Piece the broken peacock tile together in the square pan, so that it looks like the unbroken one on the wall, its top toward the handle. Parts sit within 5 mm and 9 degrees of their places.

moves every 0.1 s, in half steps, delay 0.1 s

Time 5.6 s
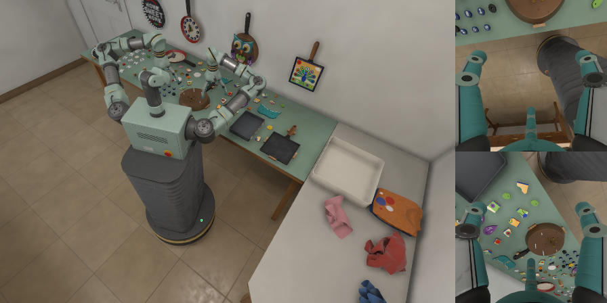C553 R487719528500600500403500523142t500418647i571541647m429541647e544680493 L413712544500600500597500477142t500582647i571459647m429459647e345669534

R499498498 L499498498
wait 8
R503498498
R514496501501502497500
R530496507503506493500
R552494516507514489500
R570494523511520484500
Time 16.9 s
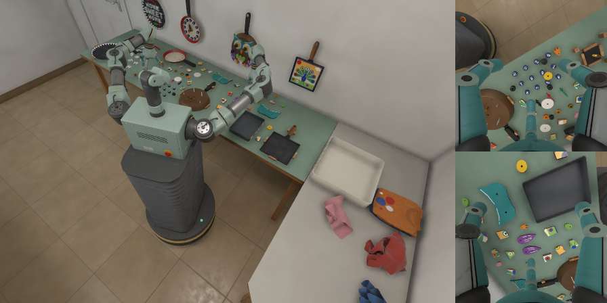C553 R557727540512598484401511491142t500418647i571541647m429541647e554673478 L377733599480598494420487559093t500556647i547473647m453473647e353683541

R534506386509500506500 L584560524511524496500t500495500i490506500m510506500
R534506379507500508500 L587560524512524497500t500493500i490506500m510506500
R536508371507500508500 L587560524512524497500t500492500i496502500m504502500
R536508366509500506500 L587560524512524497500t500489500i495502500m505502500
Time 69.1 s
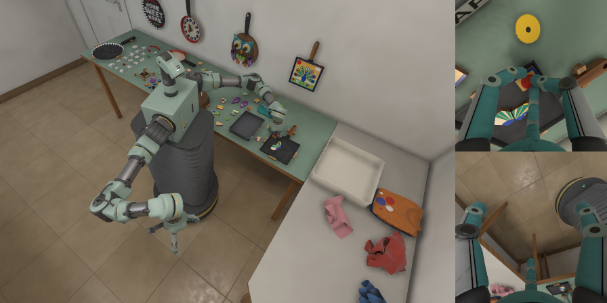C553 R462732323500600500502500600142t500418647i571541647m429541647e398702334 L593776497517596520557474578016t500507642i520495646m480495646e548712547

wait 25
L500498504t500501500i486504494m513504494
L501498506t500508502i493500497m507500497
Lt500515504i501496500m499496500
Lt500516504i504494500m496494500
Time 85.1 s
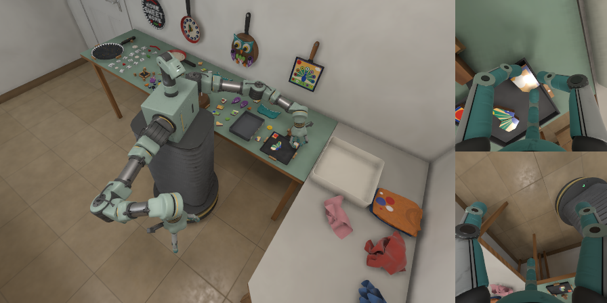C553 R462732323500600500502500600142t500418647i571541647m429541647e398702334 L625772473522596485578473444035t500519643i527490646m473491646e551707519

hold
hold
hold
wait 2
L494496506
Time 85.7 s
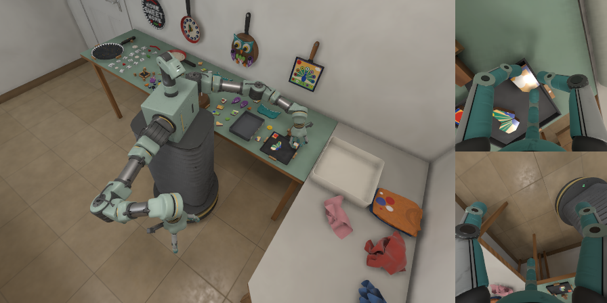C553 R462732323500600500502500600142t500418647i571541647m429541647e398702334 L625773473523596485578473444035t500519643i527490646m473491646e551707519

L492494507
hold
L495496503
hold
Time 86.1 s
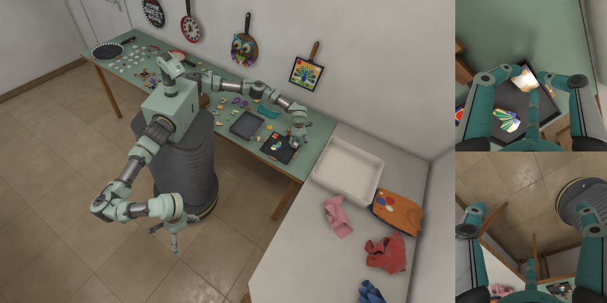C553 R462732323500600500502500600142t500418647i571541647m429541647e398702334 L624772474523596485578473444035t500519643i527490646m473491646e551706521

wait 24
L498500504
L498504504499500503500
L497506502
L497506502
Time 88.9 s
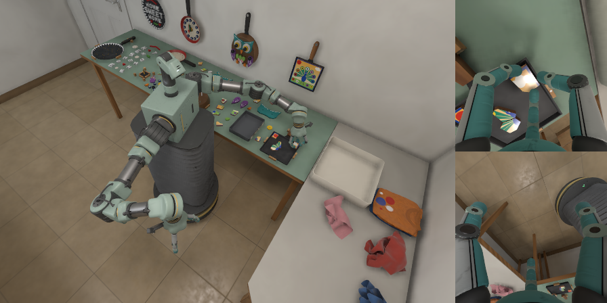C553 R462732323500600500502500600142t500418647i571541647m429541647e398702334 L624773474522596485579473444035t500519643i527490646m473491646e551707519

L497506502
L498506504
L498506504
L498504504
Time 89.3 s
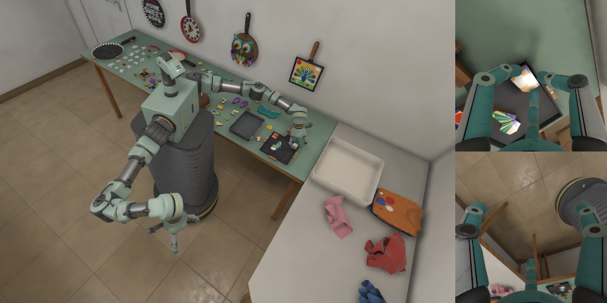C553 R462732323500600500502500600142t500418647i571541647m429541647e398702334 L624775473521596484579474444035t500519643i527490646m473491646e551708519

hold
L497500502
hold
hold
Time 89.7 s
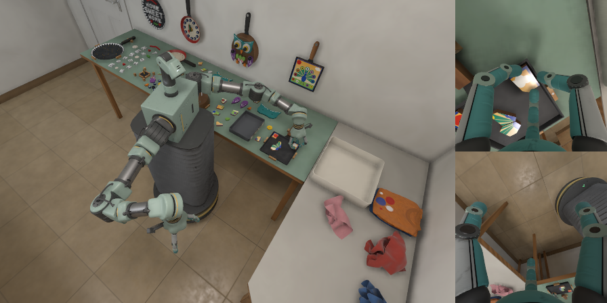C553 R462732323500600500502500600142t500418647i571541647m429541647e398702334 L624775473521596485579474444035t500519643i527490646m473491646e551708519

hold
hold
hold
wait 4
L495496503
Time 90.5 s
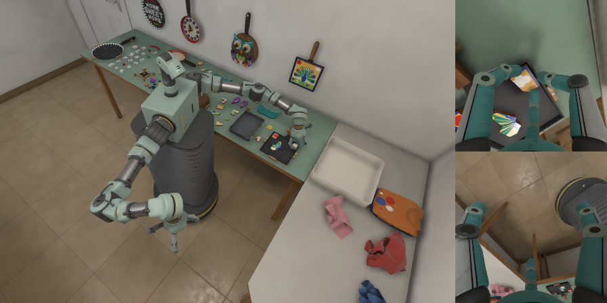C553 R462732323500600500502500600142t500418647i571541647m429541647e398702334 L624775473521596485579474444035t500519643i527490646m473491646e551708519

L493496504
hold
L494498506
L494498506
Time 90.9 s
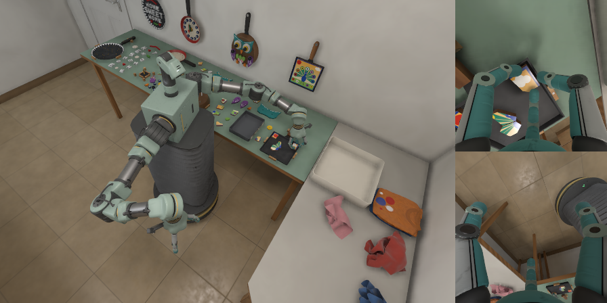C553 R462732323500600500502500600142t500418647i571541647m429541647e398702334 L624775474521596485579474444035t500519643i527490646m473491646e551708520

hold
L498498504
L498498501
hold
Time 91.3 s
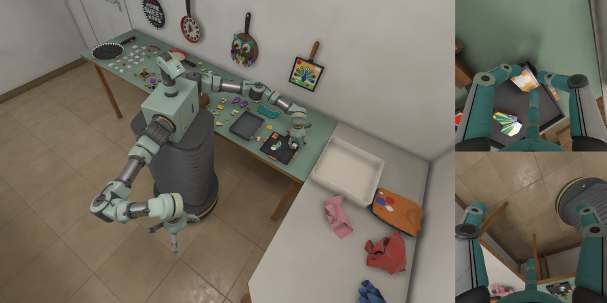C553 R462732323500600500502500600142t500418647i571541647m429541647e398702334 L624776474521596485579474444035t500519643i527490646m473491646e551708520

hold
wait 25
L499496503
L501496502i485505494m515505494
L503496501t500504501i489502496m511502496
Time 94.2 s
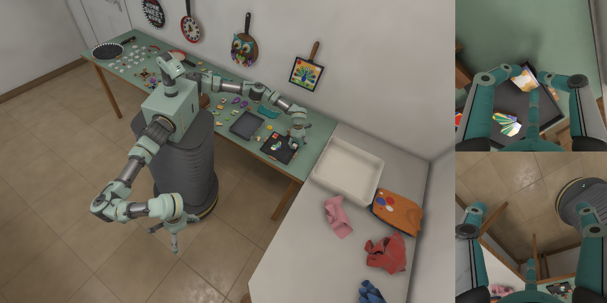C553 R462732323500600500502500600142t500418647i571541647m429541647e398702334 L624775474521596484579474444035t500519643i527491646m473492646e551708519

L503498501t500511503i498497499m503495499
Lt500514503i504494500m498491500
L500498500t500511503i504493501m496493501
Li504493501m496494501
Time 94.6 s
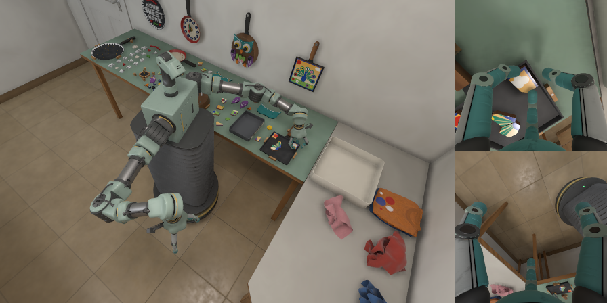C553 R462732323500600500502500600142t500418647i571541647m429541647e398702334 L625776473521596485579474444046t500531646i528487646m472486646e551709517

L497494502i503495501m498497501
L496488505t500501500m500499500
L496478505
L493460511498494501500
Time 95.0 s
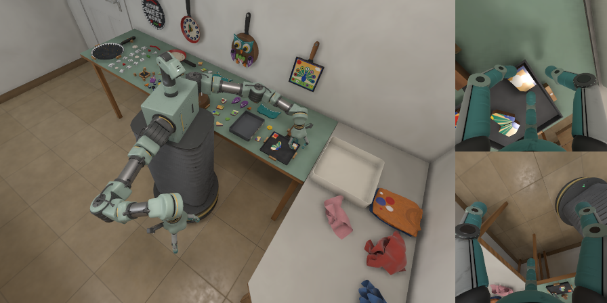C553 R462732323500600500502500600142t500418647i571541647m429541647e398702334 L625774473521596485579474444054t500534647i530482647m469482647e551708517

L486446520499488503500i500501500m501501500
L471444545497474507500t500496499i495504498m505503498
L456452571496458512500t500498500i497502500m502501500
L441470599494440518500t500496499i495503499m505503499
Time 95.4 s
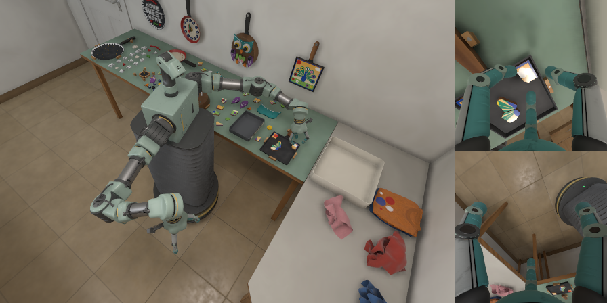C553 R462732323500600500502500600142t500418647i571541647m429541647e398702334 L621765480520597486587476456048t500532646i528484646m473484646e551701529

L429482615495428519500t500501500i501499500m499500500
L424494625496420521500t500501500i501500500m499500500
L422496629496418521500t500501501
L422498629498418520500
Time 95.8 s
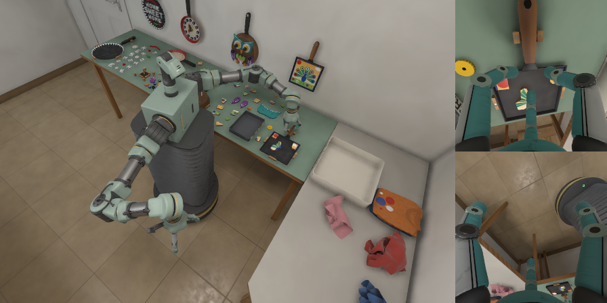C553 R462732323500600500502500600142t500418647i571541647m429541647e398702334 L610763498515598491599485495048t500533646i528484646m472484646e548698547

L422498629500418519500
L422498629501416518500
L422498629503416517500
L422498629505416516500
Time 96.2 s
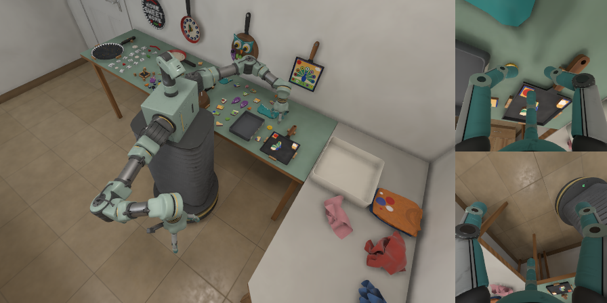C553 R462732323500600500502500600142t500418647i571541647m429541647e398702334 L595763522507600496589495546048t500532647i528484646m472484646e540697569

L422498629507416515500
L422498629508416514500
L423498628509418511500
L423498628511418510500
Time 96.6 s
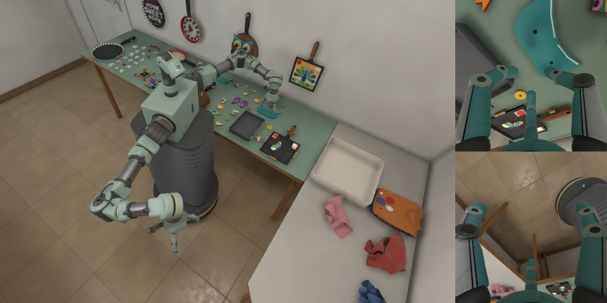C553 R462732323500600500502500600142t500418647i571541647m429541647e398702334 L579763548498600502548499587048t500532647i528484646m472484646e524698589

L423498628512418509500
L422498629514418508500
L422498629516418507500
L422500629518418506500
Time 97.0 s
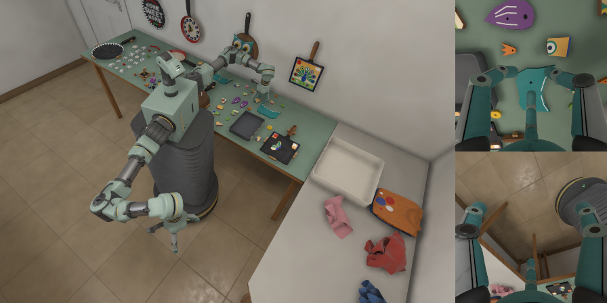C553 R462732323500600500502500600142t500418647i571541647m429541647e398702334 L567763568492599507505493600048t500532647i528484646m472484646e513700599

L422500626519418505500
L427500619521418504500
L432502611523420503500
L443508595522426501500
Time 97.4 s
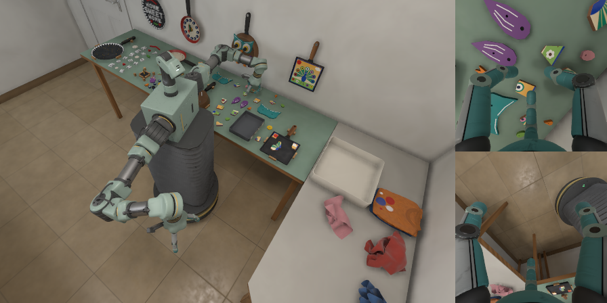C553 R462732324500600500502500600142t500418647i571541647m429541647e398702334 L551764593483598513450480584048t500532647i528484646m472484646e495703609

L452516578519436500500
L468526552516452500500
L481530530512468500500
L491522512
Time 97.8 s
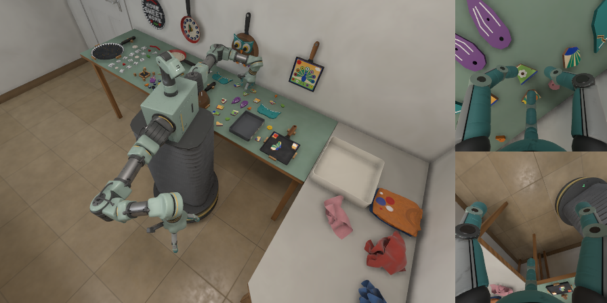C553 R462732324500600500502500600142t500418647i571541647m429541647e398702334 L545767604479596516427473562048t500532647i528484646m472484646e489704611

hold
L498500501
L498498501500500500500
hold
L499500498
L499506498
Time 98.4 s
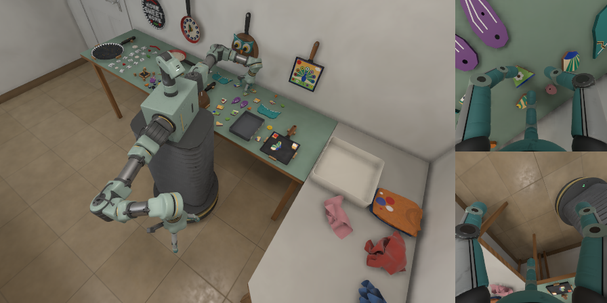C553 R462732324500600500502500600142t500418647i571541647m429541647e398702334 L544769605478596517424472559048t500532647i528484646m472484646e489704611

L501516497
L501524497
L499530498499502498500
L497528499
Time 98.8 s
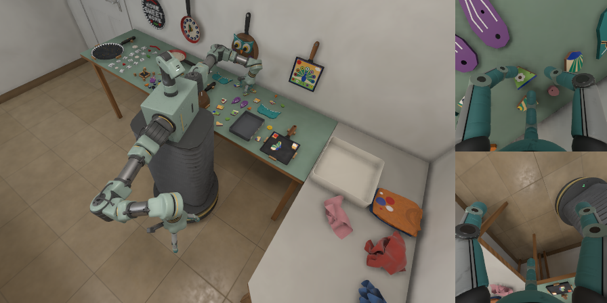C553 R462732324500600500502500600142t500418647i571541647m429541647e398702334 L545773605478596517424472559048t500532647i528484646m472484646e490704610

L498524501t500495500i497501501m503501501
L498514501t500487500i490505501m510505501
L500508500i490505500m510506500
Lt500497499i497502499m503502499
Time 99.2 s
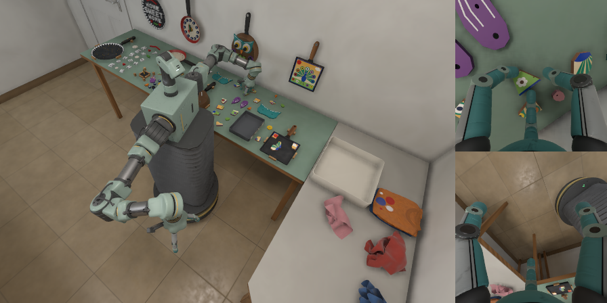C553 R462732324500600500502500600142t500418647i571541647m429541647e398702334 L545777605478596517424473559041t500527647i526485647m475485647e491704610

Lt500494498i489505496m510505496
L497502502t500491496i485507494m515507494
Lt500489496i482508493m518508493
hold
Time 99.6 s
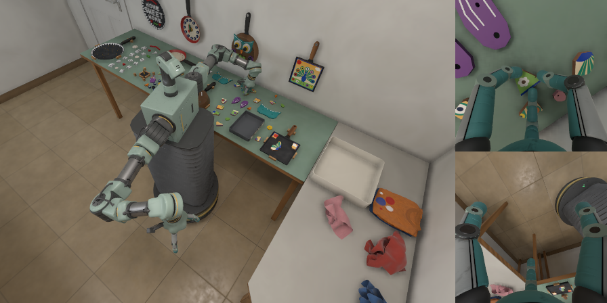C553 R462732323500600500502500600142t500418647i571541647m429541647e398702334 L545777605479596517424473559030t500517645i524490647m476491647e491704610

Lm518504493
hold
L497496499
L497488499t500501500
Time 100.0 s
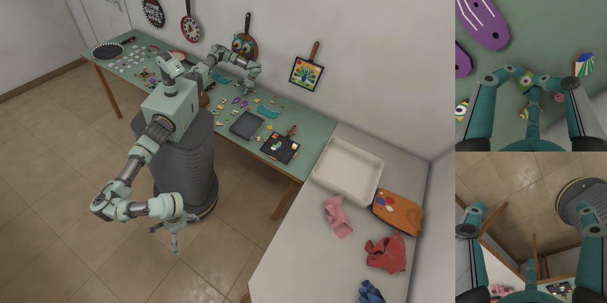C553 R462732324500600500502500600142t500418647i571541647m429541647e398702334 L545778605479596517424473559024t500511642i524493647m476494647e491704610

L498474501
L500454500498504501500
L500436496496512500500
L502416485491528501500
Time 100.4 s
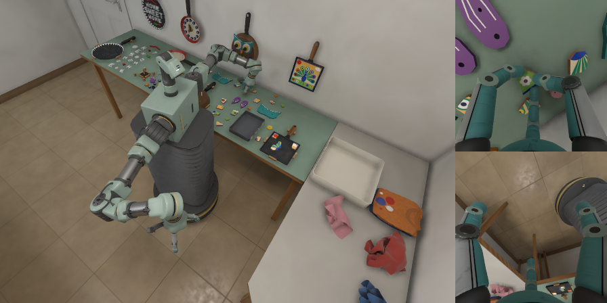C553 R462732324500600500502500600142t500418647i571541647m429541647e398702334 L545771605479596516426473562025t500512642i524493647m476494647e490704611

L505404469487542501500
L515406435484558500500
L523422402481568500500
L529450375479574501500
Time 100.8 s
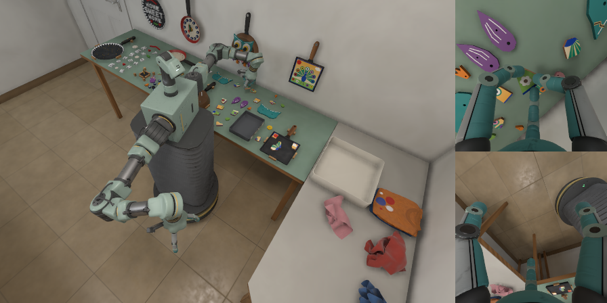C553 R461732324500600500502500600142t500418647i571541647m429541647e398702334 L547757597483598514445479581025t500512642i524493647m476494647e489703611

L533476361481576500500
L534492355480576498500e570486465
Re500496500 L535496353482576497500e575482462
L533498354482576494500e577480453
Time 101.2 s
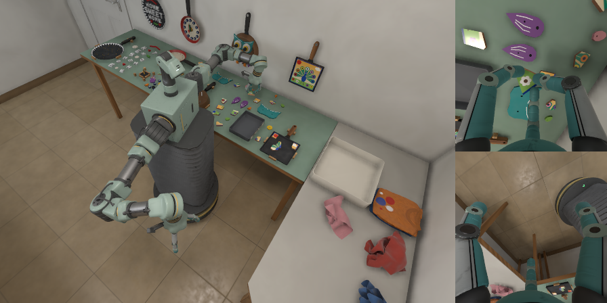C553 R462732323500600500502500600142t500418647i571541647m429541647e398701334 L554752569490599508495491599025t500512642i524493647m476494647e503700605

L533498354484578493500e581484449
L534498355486578492500e583486440
L536496354486578492500e585484432
L534498355488576491500e584488426
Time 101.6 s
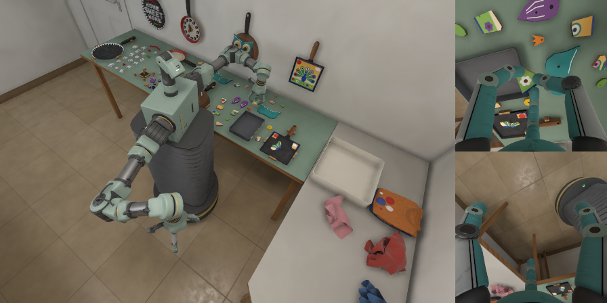C553 R462732323500600500502500600142t500418647i571541647m429541647e398702334 L560752545496600504537498593025t500512642i524493647m476494647e515698597

L533498354489576490500
L533498354491576489500
L534498355493578488500
L536496354493578485500
